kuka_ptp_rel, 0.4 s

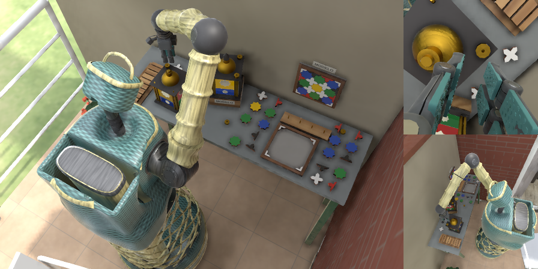R joints 150 3 49 112 -31 -54 129, 553 129 256, 1 0 -100, 91 42 1, 28. Torso joints 617. Base. Camera -401 -694 1678, 40 29 -87, 49 -87 -6

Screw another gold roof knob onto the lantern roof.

PTP_REL {A1 -2.73, A2 9.58, A3 3.67, A4 4.77, A5 -8.90, A6 -4.54, A7 -24.06}
